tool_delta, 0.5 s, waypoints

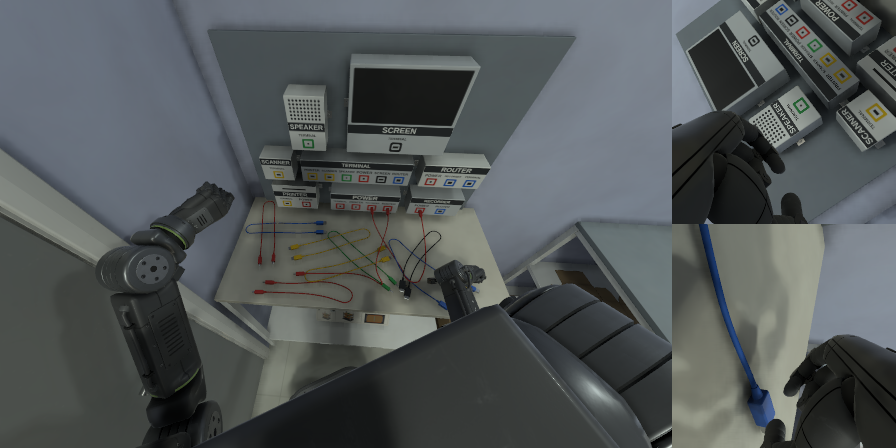R 460 723 298, 55 76 -34, 52 0 85, 13, tips 14 21 91, 14 57 91, 5 37 63, -8 34 55, -18 33 50. L -272 339 344, -42 17 89, -91 0 -42, 10, tips 14 -23 90, 14 -56 91, 6 -36 62, -8 -33 55, -18 -33 50. Base. Head -22 52. Camera 1593, 0 79 61, 100 0 0

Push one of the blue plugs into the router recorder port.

R513500516500501500501t500500500i500500500m500500500r500500500l500500500 L500500500500500500501t500500500i500500500m500500500r500500500l501500499 B500500500
